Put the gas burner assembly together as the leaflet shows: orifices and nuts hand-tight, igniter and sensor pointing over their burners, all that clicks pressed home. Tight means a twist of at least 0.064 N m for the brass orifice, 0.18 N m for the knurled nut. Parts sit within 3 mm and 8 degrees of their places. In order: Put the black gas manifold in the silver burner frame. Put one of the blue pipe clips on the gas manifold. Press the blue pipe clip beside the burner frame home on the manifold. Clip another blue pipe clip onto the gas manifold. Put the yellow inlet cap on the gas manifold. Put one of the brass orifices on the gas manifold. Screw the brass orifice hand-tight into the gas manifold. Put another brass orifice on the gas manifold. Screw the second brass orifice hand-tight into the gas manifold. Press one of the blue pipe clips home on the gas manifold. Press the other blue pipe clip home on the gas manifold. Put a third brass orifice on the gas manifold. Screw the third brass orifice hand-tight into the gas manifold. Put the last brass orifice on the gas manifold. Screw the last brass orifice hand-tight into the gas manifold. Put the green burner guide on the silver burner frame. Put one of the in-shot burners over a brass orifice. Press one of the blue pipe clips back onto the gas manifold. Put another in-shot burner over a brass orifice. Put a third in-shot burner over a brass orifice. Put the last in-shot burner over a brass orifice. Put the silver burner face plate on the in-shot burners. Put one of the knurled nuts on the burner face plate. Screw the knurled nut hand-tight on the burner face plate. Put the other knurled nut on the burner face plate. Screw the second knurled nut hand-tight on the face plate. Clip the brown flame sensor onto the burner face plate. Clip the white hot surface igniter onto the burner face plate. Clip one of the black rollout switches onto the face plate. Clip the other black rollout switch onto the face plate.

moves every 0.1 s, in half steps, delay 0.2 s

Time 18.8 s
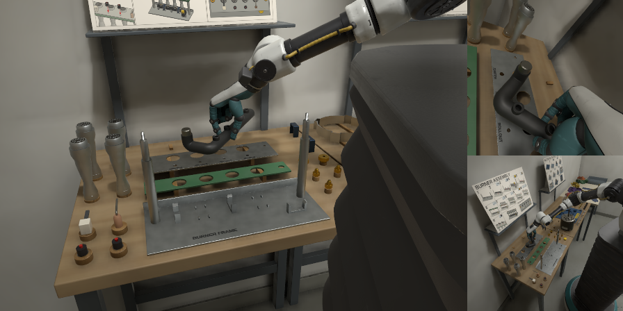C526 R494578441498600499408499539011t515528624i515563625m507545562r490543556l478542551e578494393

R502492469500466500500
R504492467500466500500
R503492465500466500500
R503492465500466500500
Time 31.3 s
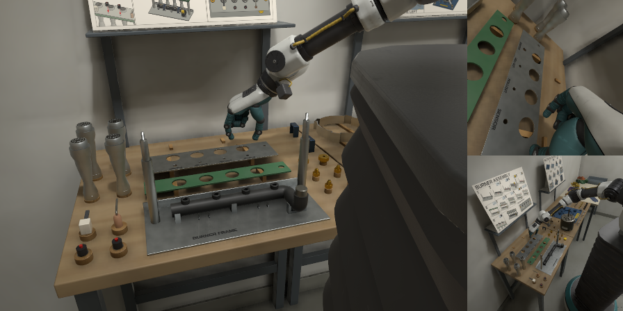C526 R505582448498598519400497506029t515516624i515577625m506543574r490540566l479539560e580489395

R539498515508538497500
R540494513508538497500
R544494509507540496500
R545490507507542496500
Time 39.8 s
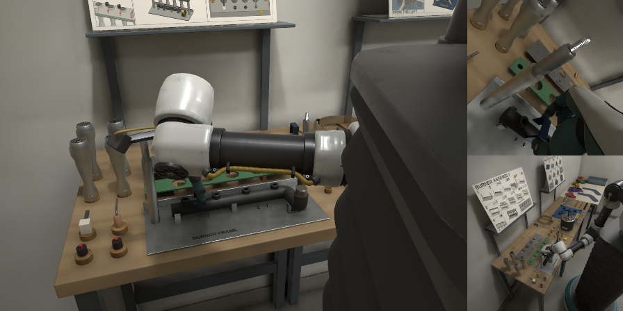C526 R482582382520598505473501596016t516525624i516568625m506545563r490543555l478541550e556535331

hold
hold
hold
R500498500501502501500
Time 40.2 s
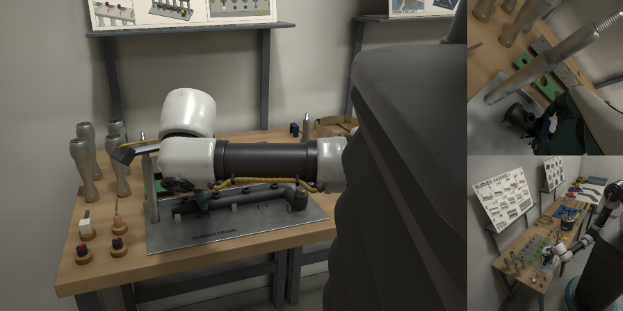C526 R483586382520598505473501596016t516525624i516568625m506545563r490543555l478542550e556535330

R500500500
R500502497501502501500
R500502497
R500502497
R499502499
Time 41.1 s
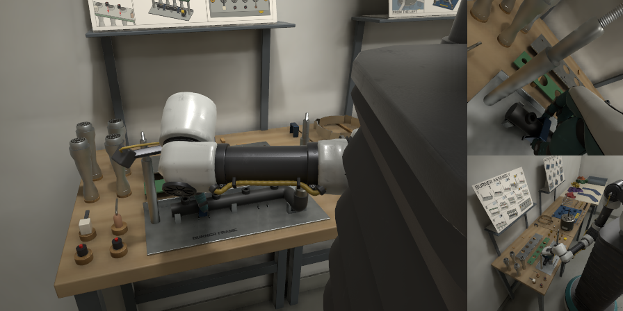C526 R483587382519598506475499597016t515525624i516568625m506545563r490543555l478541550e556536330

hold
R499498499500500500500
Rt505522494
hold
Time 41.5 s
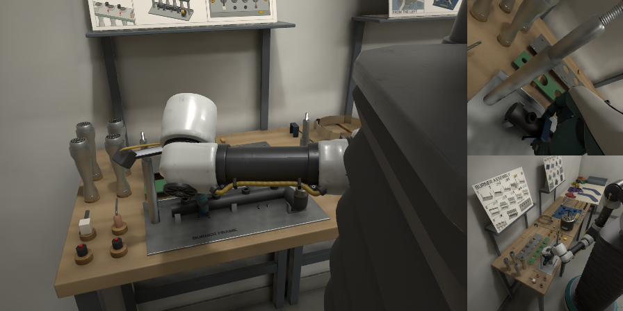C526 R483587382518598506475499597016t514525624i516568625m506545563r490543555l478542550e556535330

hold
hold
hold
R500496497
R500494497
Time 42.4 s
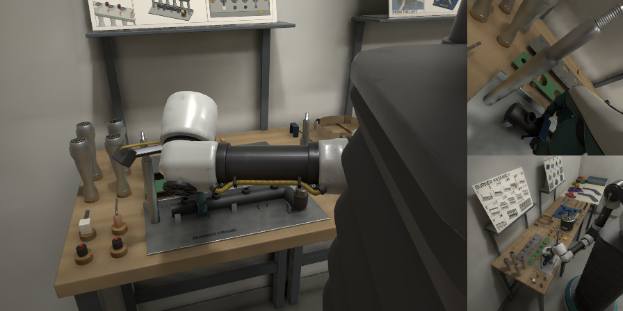C526 R483587382518598506475499597016t517525624i516568625m506545563r490543555l478542550e557536330

R499496499
R499496499500498500500
R499498499499492499500
R500500497499492499500
R501502499t501522493
R501502499
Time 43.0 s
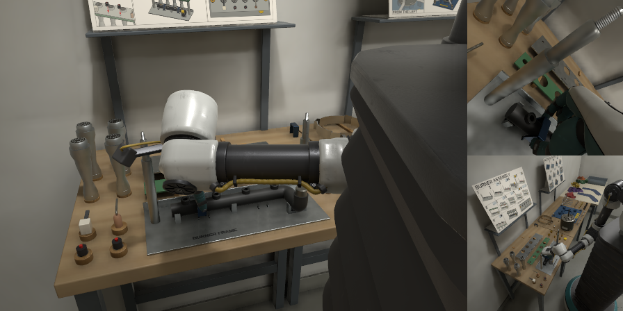C526 R483587382519598506472500596016t517525624i516568625m506545563r490543555l478541550e557536330

R500504500
R499504499
R499506499
hold
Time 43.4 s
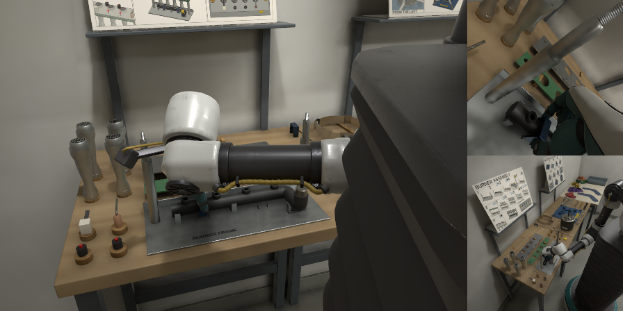C526 R483587382519598506471500596016t516525624i516568625m506545563r490543555l478542550e557535330

hold
hold
R499506499
R499508499
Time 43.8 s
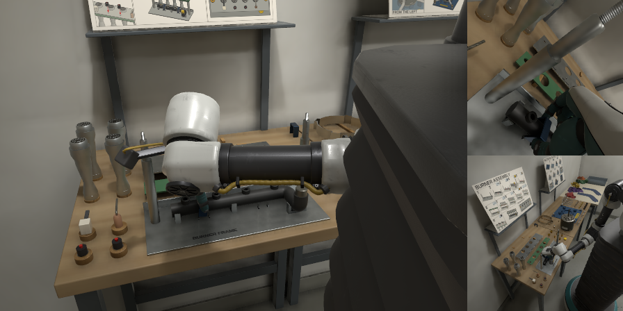C526 R483587382519598506471500596016t516525624i516568625m506545563r490543555l478542550e557535331

hold
hold
R497502497
R497498497
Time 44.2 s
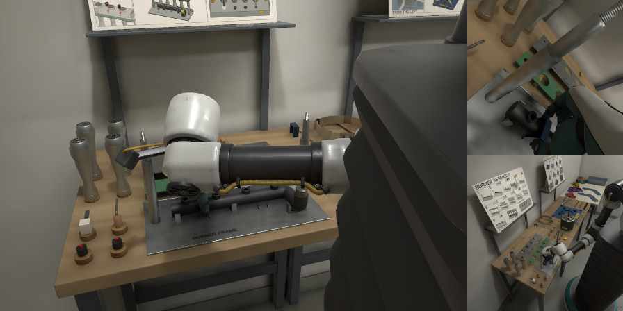C526 R483587382519598506471500596016t515525624i516568625m506545563r490543555l478542550e557535331

R497498497
hold
hold
R499498499
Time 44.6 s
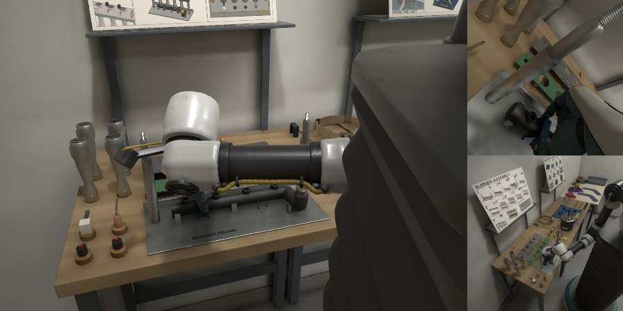C526 R483587382519598506471500596017t516525624i516568625m506545563r490543555l478542550e557536331

hold
R499498499
hold
hold
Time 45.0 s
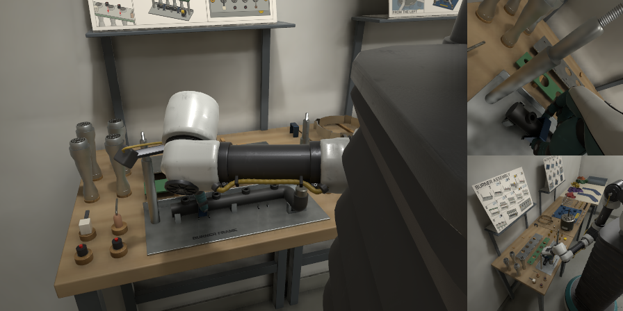C526 R483587382519598506471500596017t516525624i516568625m506545563r490543555l478542550e557536331

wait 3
Rt502521494i502480494
Rt501510498i501490498
Rt500499500i500501500
Rt500498500i500502500
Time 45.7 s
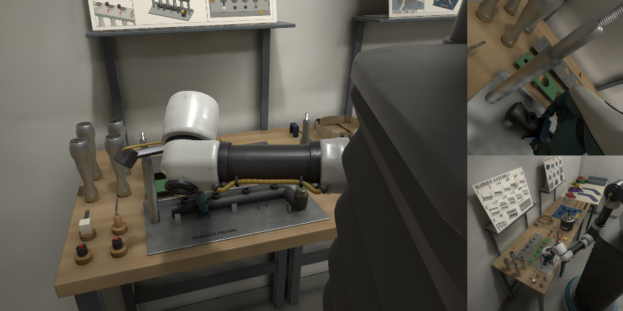C526 R483587382519598506471500596017t516525624i516568625m506545563r490543555l478541550e557535331

Rt500496500i500504500
Rt500493500i500507500m500499503r500498502l500499502
R499496499t500493500m500499507r500499504l501498505
Rt499496500m500498507r500498507l500499504
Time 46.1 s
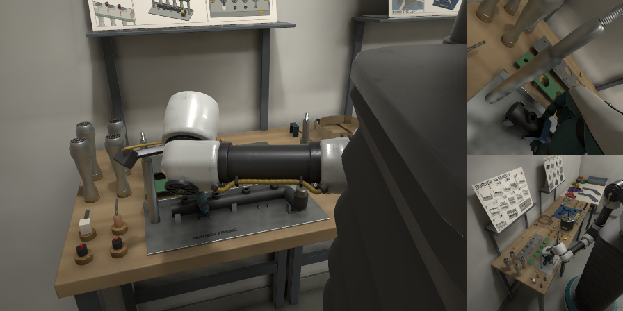C526 R483587382519598506471500596021t516522624i516571625m506545563r490543555l478542550e557536331

Ri499501500m500500506l501499506
Rm500500505r500500504
Rr500500502l501499504
Rr500500502
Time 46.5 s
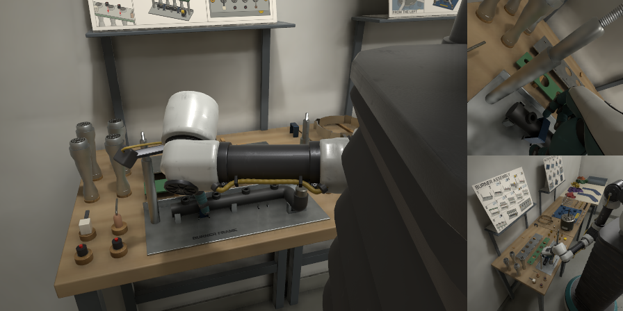C526 R483587382519598506471500596029t515516624i516577625m506543570r490541561l478540555e557535331

Rl500500501
Rr500499501
Rt500501500i500499500r500499501
Rt501507500i501493500m500500499r500499500l500500499
R501496499t500501500i500499500m500501500r500500501l501500500
hold
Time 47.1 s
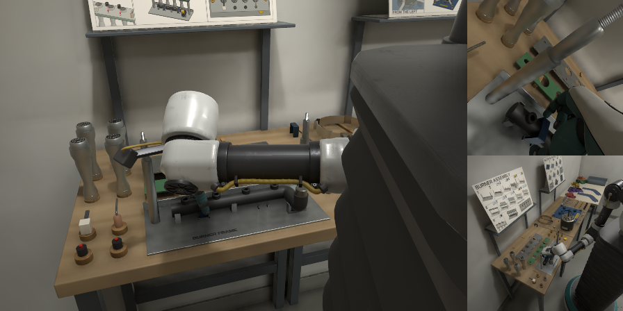C526 R482587382519598506471500596029t515516624i515577625m506543574r490540565l479539560e557535331

Rt500498500
R500498497
hold
hold
hold
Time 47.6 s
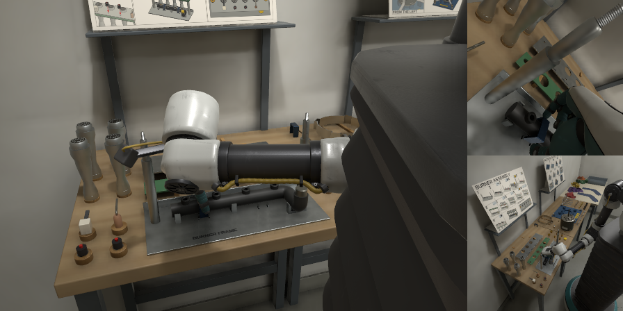C526 R483587382519598506471500596027t515517624i515576625m506544574r490540566l479539560e557535331

Rt500505500i500495500
hold
Ri500495500
Rt500504500i500495500
Ri500495500
Rt499500500i500499500
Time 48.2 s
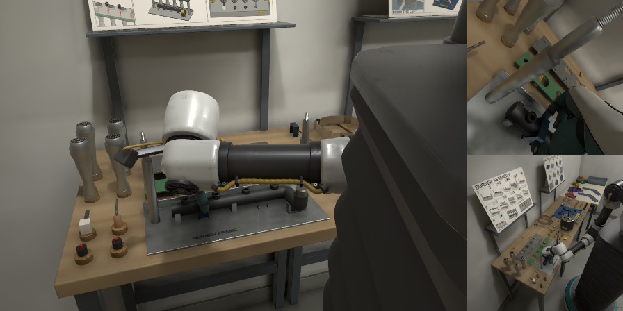C526 R483587382519598506471500596021t515522624i515572625m506544574r490540566l479539560e557536330

Rt500509498i501490497m500500499r500500499l500500499
Rt502519495i503480494m500500497r500500497l500500497
Rt503526492i504474491
Rm500500497r500500497l501500497
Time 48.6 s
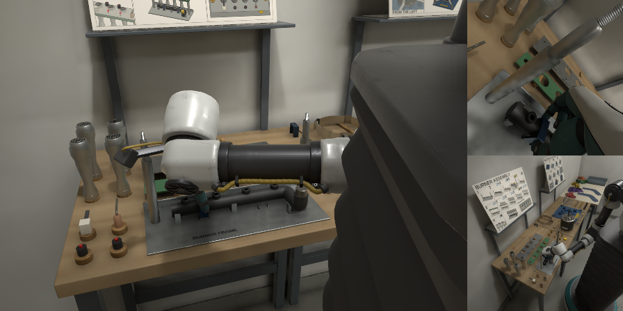C526 R483587382519598506471500596018t515523624i515569625m506544574r490540566l479539560e557536330

Rt502526492i503475491m500500497r500500497l501501497
Rm500500497r500500497
Rm500500497r500500497l500500498
Rm500500497r500500497l500500498
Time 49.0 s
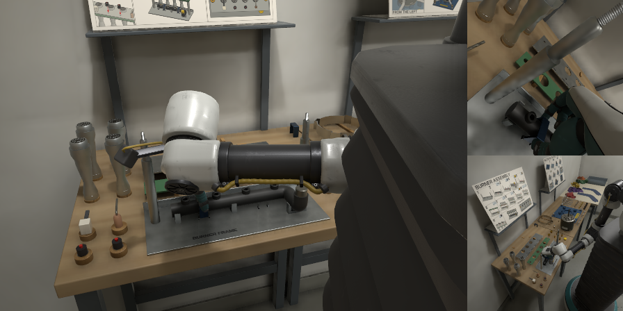C526 R483587382519598506471500596016t516525624i516568625m506544570r490540562l479539556e557536330

hold
R500500497t503526492m500500497r500501498l500501498
hold
R500502497
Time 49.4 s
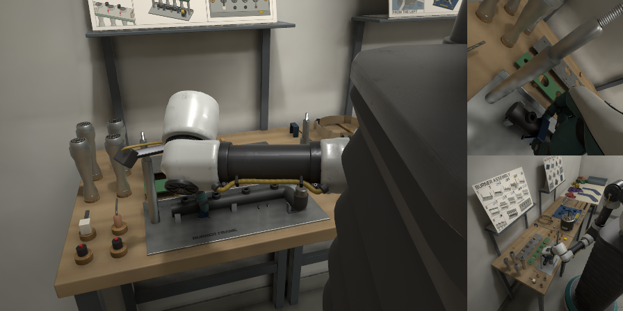C526 R483587382519598506471500596016t515524624i516568625m506544566r490540558l479540553e557536330

Rm500501498r499501499l500501499
R499502499
R499504499
Rr500502499
R500504497
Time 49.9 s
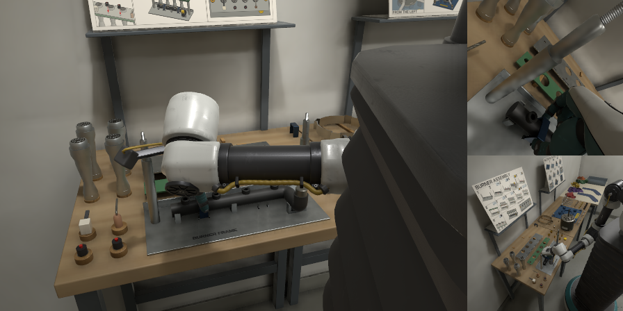C526 R483587382519598506471500596016t515525624i515568625m506545563r490541557l478541551e557536330

hold
R500506497
hold
hold
R499498499
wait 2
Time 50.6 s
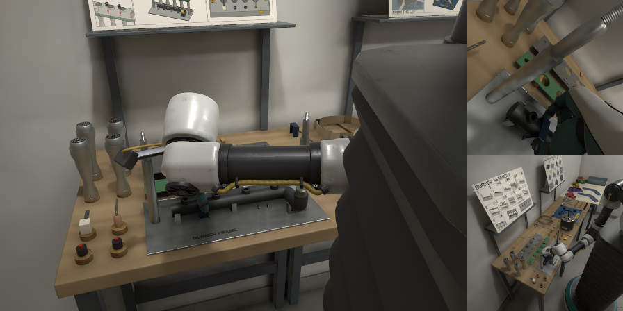C526 R483587382519598506471500596016t515525624i515568625m506545562r490543556l478541551e557535331

hold
R499498499
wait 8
Rt502513497i501487497
Rt500501500i500499500
Rt500498500i500502500
Rt500496500i500504500
Rt500492500i500508500m500499503r500499502l500499501
Rt500492500m500499506r500500504l501497503
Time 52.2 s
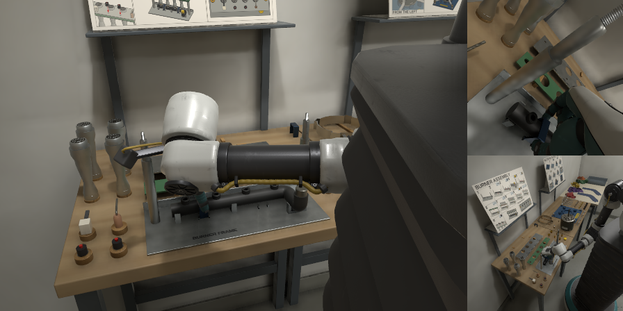C526 R482587383519598505471500596019t514523624i515570625m506545562r490543556l478541551e557535331

Rt500496500m500500507r500499503l500498505
Rm500500506r500497504
Rm500500505r500498504l500500502
Rm500499504r500498504l501500502
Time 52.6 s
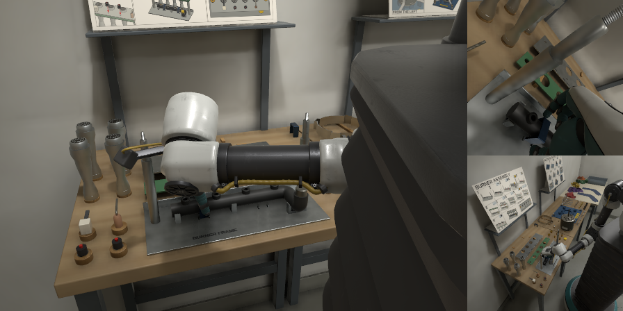C526 R482587383519598506471500596030t514515624i515577625m506544568r490542559l479539554e557535331

Rr500500502
Rr500500502l501500502
Rm500500501r500500502l500500502
R500494497r500500502
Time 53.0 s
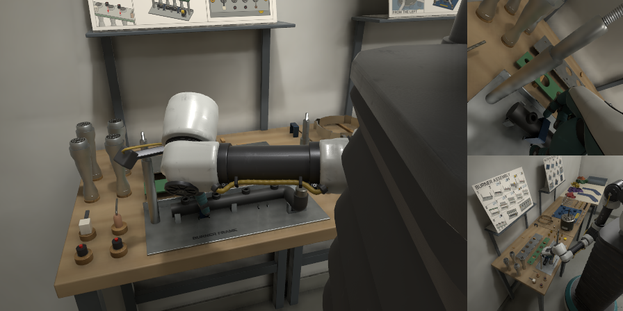C526 R482587383519598506471500596030t514515624i515578625m506543573r490540564l479539557e557535331

R500482497l500500501
R503468500
R512456517
R524452539500500503500
R540458568499502504500
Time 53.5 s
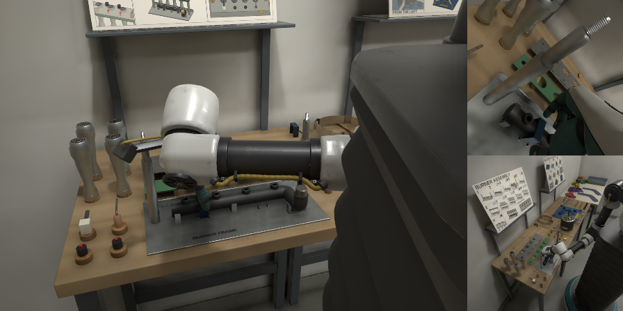C526 R483584383519598506471500596030t514515624i515578625m506543574r490540566l479539559e557535331

R553470589497504506500
R559478601497504506500
R559486603499504507500
R559490603500504506500
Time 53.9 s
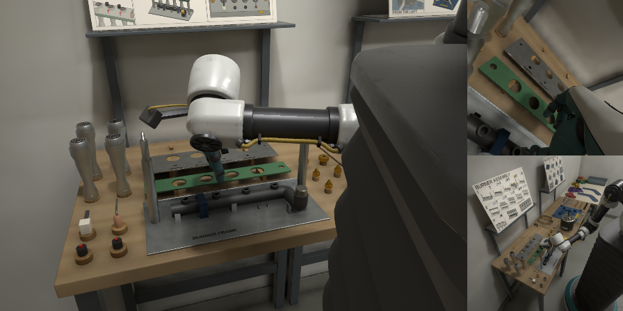C526 R489577394516599505472500596030t514515624i515578625m506543574r490540566l479539559e566533345

R559492603500504506500
R560494602499504504500
R560496602499504504500
R560498602499504504500
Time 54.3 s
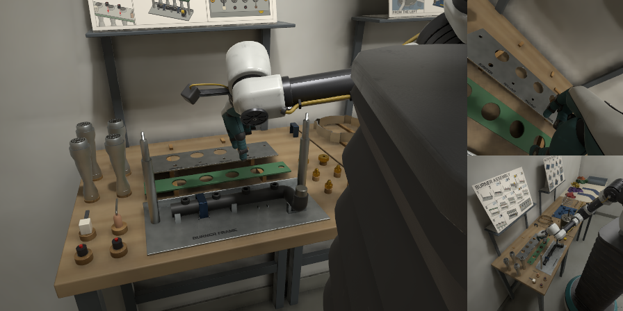C526 R503576417512599503475500597030t514515624i515578625m506543574r490540566l479539559e580518369

R559498601499504504500
R560498602500504506500
R563500602500504506500t500499500i500501500
R563500599500504506500
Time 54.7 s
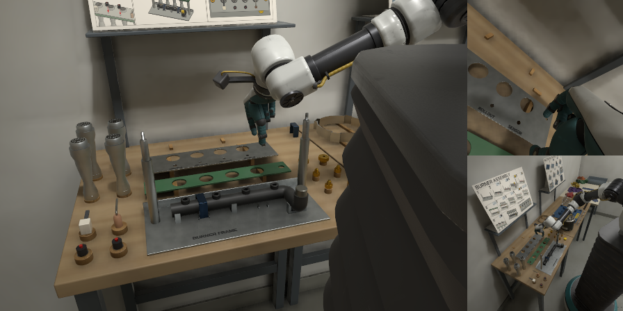C526 R514576437509600502477500597030t514515624i515578625m506543574r490540566l479539559e587497388

R564500600499504504500
R566500599499504504500
R567502600500504506500
R566502593500504506500
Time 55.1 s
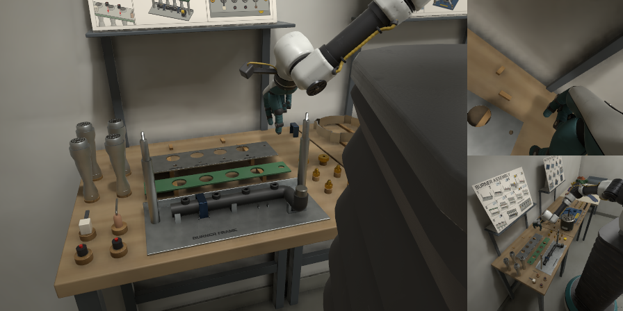C526 R527577457505600500480501598031t514515624i515579625m506543574r490540566l479539559e586482396

R563504588500506506500
R554506574502504504500
R541506556502504504500
R523504528
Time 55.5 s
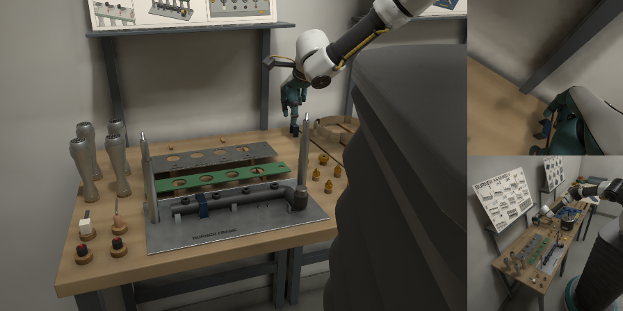C526 R540578476501600499483501599031t514515624i515579625m506543574r490540566l479539559e584485395

R509500508
hold
hold
hold
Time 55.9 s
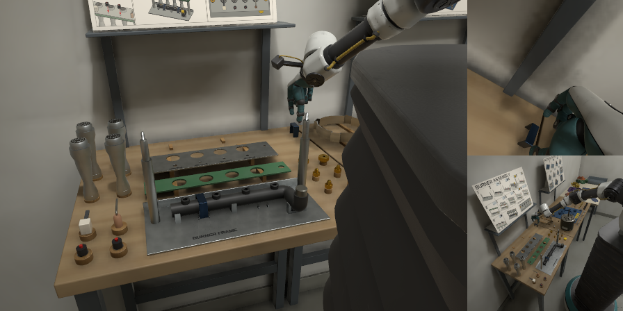C526 R544580482500600500484500599031t514515624i515579625m506543574r490540566l479539559e580492393

hold
R498494493
R500494492
hold
R498494493
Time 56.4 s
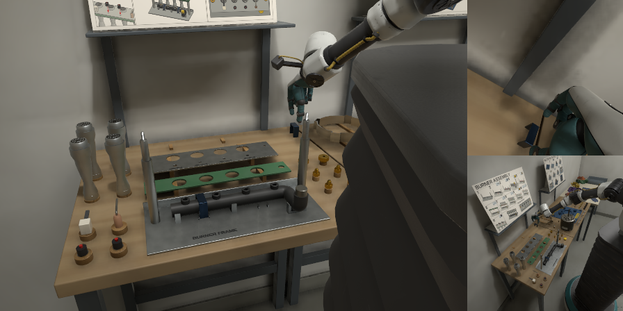C526 R544580482500600500484500599031t514515624i515579625m506543574r490540566l479539559e580492393

hold
hold
hold
R498512496500496500500
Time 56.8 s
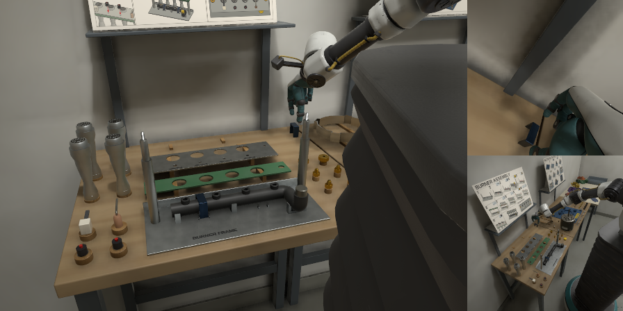C526 R544580482500600500484500599031t514515624i515579625m506543574r490540566l479539559e580491393

R497530494500494500500
R496538493
R496528496
R497516494
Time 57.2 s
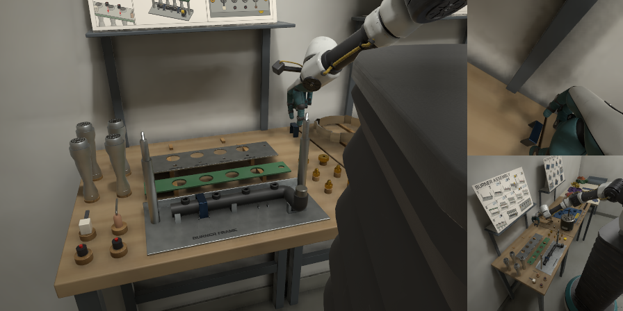C526 R544583482500600500482500598031t514515624i515579625m506543574r490540566l479539559e578495392

R498508493
hold
R500496494
hold
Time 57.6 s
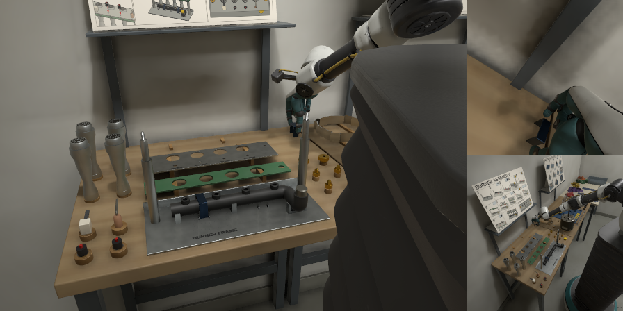C526 R543588481500600500481500598031t514515624i515579625m506543574r490540566l479539559e572501390

hold
Rt500505500i500495500
hold
Ri500495500
Rt500504500i500495500
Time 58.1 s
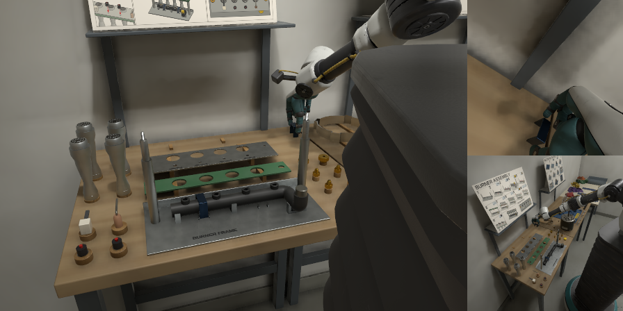C526 R543588481500600500481500598027t514517624i515576625m506543574r490540566l479539559e572501389

Ri500495500
Rt500504500i500495500
Rt500504500i500495500
Rt500501500i500499500
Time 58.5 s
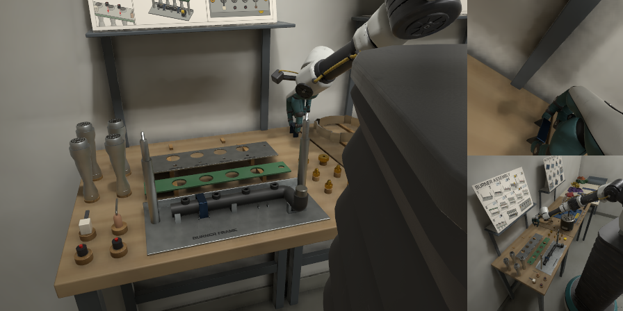C526 R543588481500600500481500598020t515521624i515570625m506543574r490540566l479539559e572501389

Rt501507499i501492498m500500499r500500499
Rt501516496i502484495m500500497r500500497l501501498
Rt502523494i503478493
Rm500500497r500500497l501500497
Rt502523494i503478493m500500497r500500497l500500498
